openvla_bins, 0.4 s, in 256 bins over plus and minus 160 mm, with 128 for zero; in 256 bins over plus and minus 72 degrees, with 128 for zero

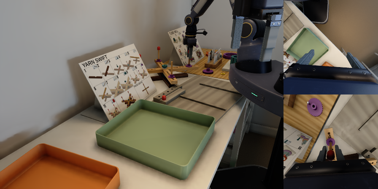R 308 -248 1444, 3 91 42, 6 42 -91, 28. L 254 -107 530, 3 90 42, 16 41 -90, 110. Base. Camera 540, -3 -91 -42

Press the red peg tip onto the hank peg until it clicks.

129 149 139 128 128 128 65 128 128 128 128 128 128 255 128 128 128
